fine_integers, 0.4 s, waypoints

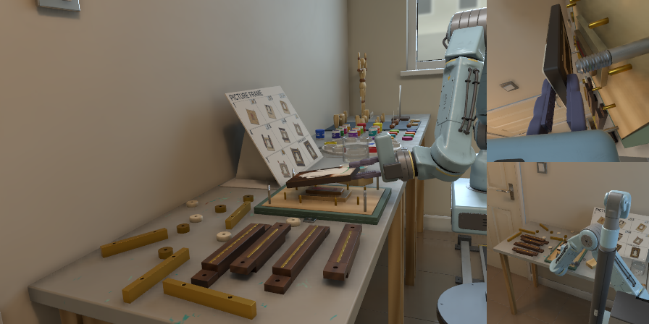R 384 504 71, 97 19 -17, -17 0 -98, 15. Base. Camera 202 1417 304, 45 -87 -20, -89 -44 -7
38354,50380,7109,-14024,11996,-9671,1477,0,0,0

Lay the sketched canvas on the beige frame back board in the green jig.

38373,50444,6645,-14009,11984,-9671,0,1,-1,0
